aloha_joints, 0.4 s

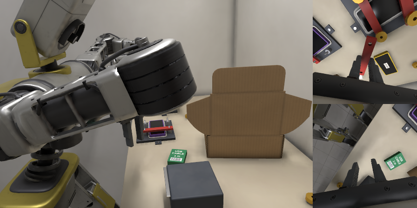R joints 108 18 -91 130 -74 83 -31, 241 -20 112, 0 0 -100, 62 79 0, 32. L joints -7 104 4 111 107 -68 -23, 388 388 91, 18 -17 -97, 69 72 0, 19. Torso joints 361. Base. Camera 333 -579 423, -4 94 -35, 100 1 -9
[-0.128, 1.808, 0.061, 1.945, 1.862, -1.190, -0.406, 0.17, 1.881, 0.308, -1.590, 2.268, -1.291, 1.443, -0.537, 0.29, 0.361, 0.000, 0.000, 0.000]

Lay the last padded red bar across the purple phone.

[-0.324, 1.855, 0.257, 2.019, 2.017, -1.288, -1.194, 0.10, 1.881, 0.308, -1.591, 2.268, -1.292, 1.443, -0.537, 0.29, 0.361, 0.000, 0.000, 0.000]
